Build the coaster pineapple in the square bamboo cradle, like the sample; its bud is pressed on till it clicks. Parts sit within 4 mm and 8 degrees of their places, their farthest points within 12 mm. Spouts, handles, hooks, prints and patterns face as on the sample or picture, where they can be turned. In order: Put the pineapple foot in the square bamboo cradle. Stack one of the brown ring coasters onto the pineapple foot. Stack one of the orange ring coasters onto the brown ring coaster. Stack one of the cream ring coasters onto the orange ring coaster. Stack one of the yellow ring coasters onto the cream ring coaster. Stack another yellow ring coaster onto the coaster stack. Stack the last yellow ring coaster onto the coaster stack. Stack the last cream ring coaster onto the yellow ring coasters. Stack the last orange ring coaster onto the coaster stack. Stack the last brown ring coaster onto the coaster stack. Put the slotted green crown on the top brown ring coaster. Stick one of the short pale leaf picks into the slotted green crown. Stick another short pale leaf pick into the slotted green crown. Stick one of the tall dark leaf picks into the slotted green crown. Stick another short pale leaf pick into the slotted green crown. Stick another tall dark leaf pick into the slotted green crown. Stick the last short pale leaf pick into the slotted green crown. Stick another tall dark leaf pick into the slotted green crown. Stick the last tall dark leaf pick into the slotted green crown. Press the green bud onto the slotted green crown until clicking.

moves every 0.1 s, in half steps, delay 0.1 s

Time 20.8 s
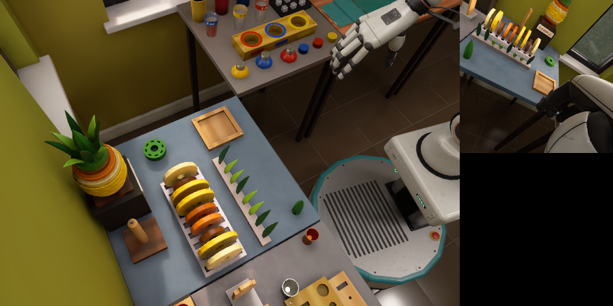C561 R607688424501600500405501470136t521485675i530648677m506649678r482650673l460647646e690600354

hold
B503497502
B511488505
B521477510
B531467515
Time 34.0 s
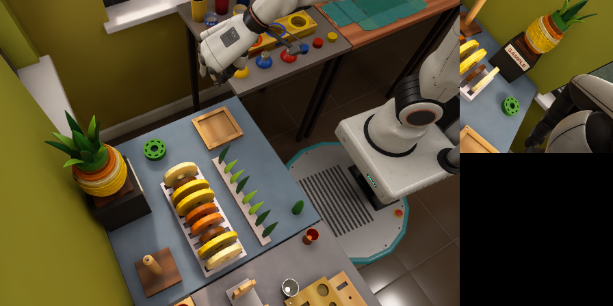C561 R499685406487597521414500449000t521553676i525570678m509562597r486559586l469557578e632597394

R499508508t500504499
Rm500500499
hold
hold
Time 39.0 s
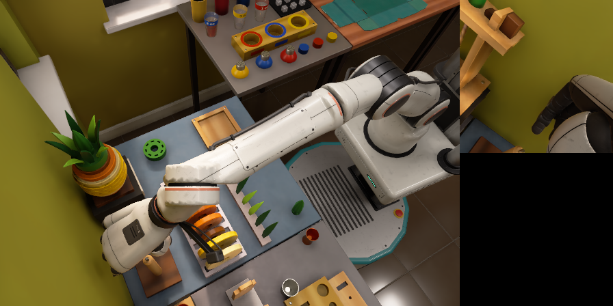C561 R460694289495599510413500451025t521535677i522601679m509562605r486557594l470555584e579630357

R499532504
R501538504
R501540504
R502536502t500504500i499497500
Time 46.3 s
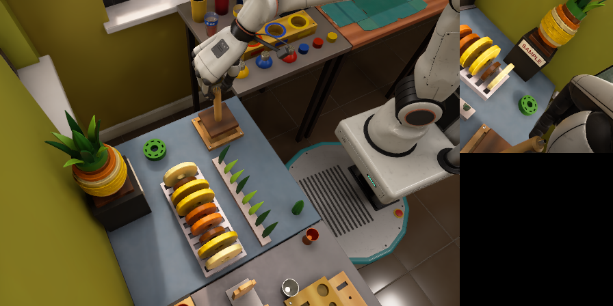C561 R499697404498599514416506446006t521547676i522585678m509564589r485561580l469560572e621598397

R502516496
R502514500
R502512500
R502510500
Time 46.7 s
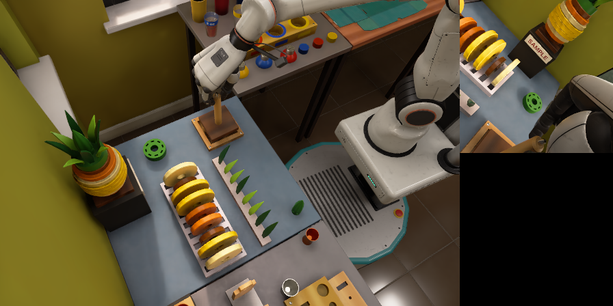C561 R499702404498599516417507445006t521547676i522585678m509564589r485561580l469560572e620599397

R500504498
R501500494
R499498490
R499498490
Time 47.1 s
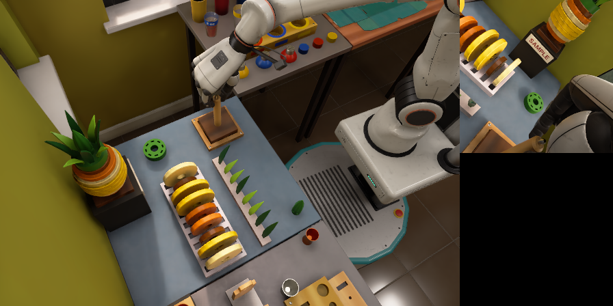C561 R499703403498599516417507445006t521547676i522585678m509564589r485561580l469560572e619599397

R500498498498500502500
R503500508494500503500
R508504519490500503500
R509506523486500502500
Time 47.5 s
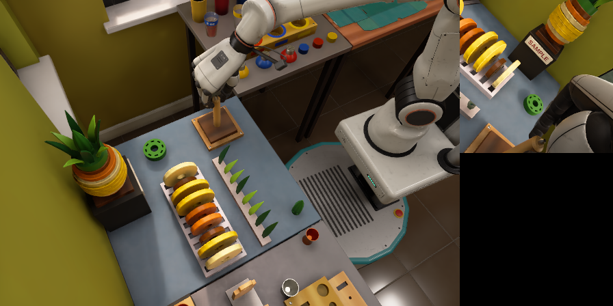C561 R499703403497599513417505445006t521547676i522585678m509564589r485561580l469560572e619599397

R506506519490500503500
R503506508
R502504502
R504502502
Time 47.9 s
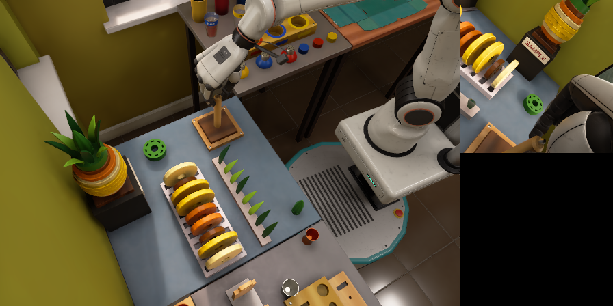C561 R499705406495600507417500445006t521547676i522585678m509564589r485561580l469560572e618599399

R504500502
hold
hold
R500500500t500519494i503481494
Rt500506498i501494498
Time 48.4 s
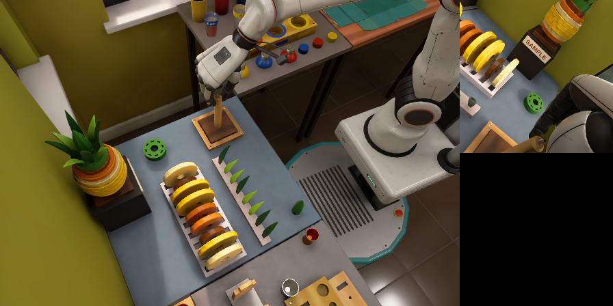C561 R500706406495600507417500445006t521547676i522585678m509564589r485561580l469560572e618599399

Rt500499500i500501500
Rt500499500
Rt501499500i500501500
Rt500498500i499502500
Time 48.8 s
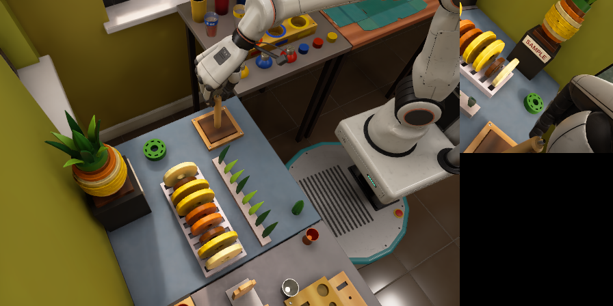C561 R499706406495600507417500445009t521545677i522587679m509564589r485561580l469560572e618599399

R502488498t500495500i499506500m500499502r500499502l500499502
R502474498t500493500i499507499m500501505r500498506l500500504
R505450495t501495500m500500507r500499505l500498505
R508438485t501500500i500501500m500496508r500498509l501497508
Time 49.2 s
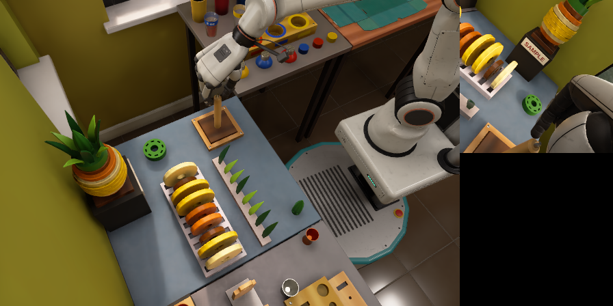C561 R500701405495600507417500445020t521538677i521594678m510564594r486559585l468559576e620599398

R518454454500502502500t500496500i500504500m499498509
R526480421499502504500t500490500i500509500m499499507r500499506l502498504
R525496402499502506500t500485500i500514500m499501505l501500502
R515498397499502506500t500483500i500516500r500500502l501500502
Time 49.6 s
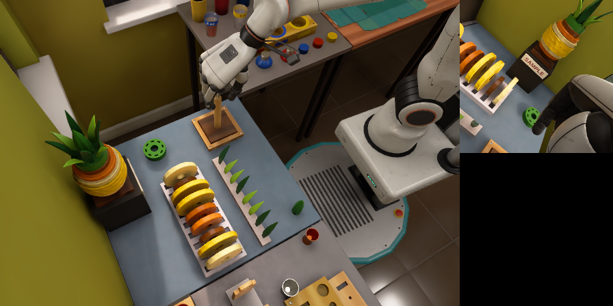C561 R503694394493599508416498446029t521532677i521602678m509561603r486557592l470555583e627597395

R507500396499502506500t500484500i500515500
R503500396497502506500i500510500m500500501
R501500397497502506500
R499498397497502508500
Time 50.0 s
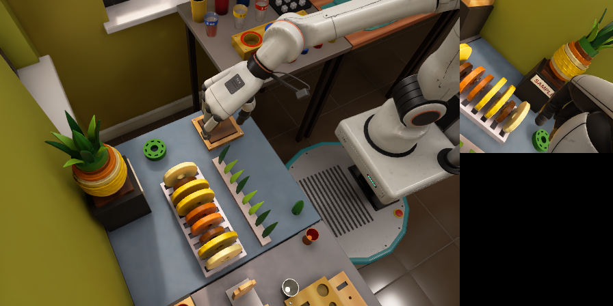C561 R504695371489599508415495447055t521514677i521619678m508562605r486557594l470556584e633597393

R497498399
R495500397497502506500
R493502396497502508500
R495502397497502508500
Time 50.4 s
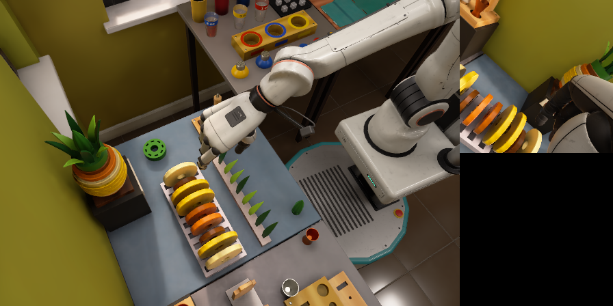C561 R502695346484598508414490449056t521513677i521620678m508562605r486557594l470556584e630597391

R495506397497502508500
R495512399497502508500
R494522402497502506500
R491530410497502508500
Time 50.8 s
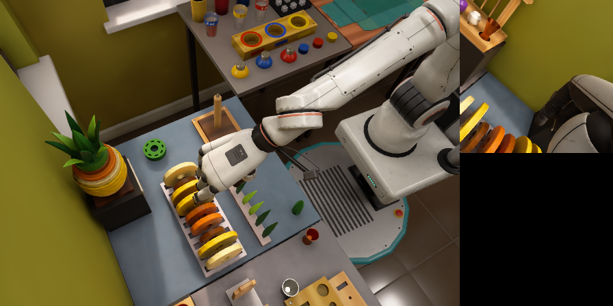C561 R501697326480598507414486451056t521513677i521620678m508562605r486557594l470556584e625598387

R489544428497502508500
R490552448497502506500
R492548471497502506500
R495534491
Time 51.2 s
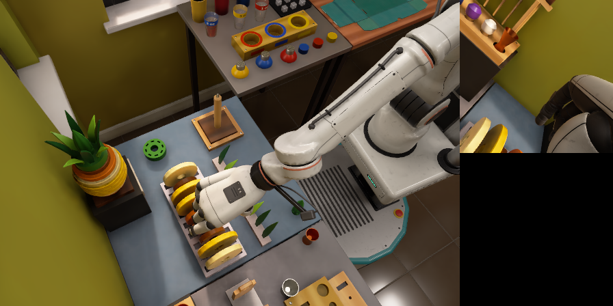C561 R498706311476597507414482452056t521513677i521620678m508562605r486557594l470556584e616601379

R498518502
hold
hold
hold
